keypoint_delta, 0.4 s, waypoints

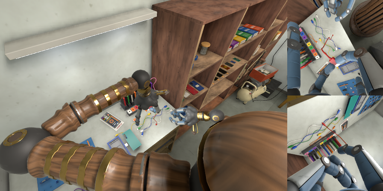R 182 814 539, -82 46 33, -43 -89 17, 0, tips 0 33 117, 23 0 179, 1 -8 151, -23 0 179. L 18 649 484, 14 97 18, 77 1 -64, 10, tips 0 14 162, 129 0 171, 0 -15 162, -116 0 177. Base. Camera 1020, -2 74 67, 100 3 0

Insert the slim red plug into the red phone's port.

R454542461498501495498501495t500502505i500500500m499487489r500500500 L498454501493499505508499493t500486489i500500500m500523482r500500500
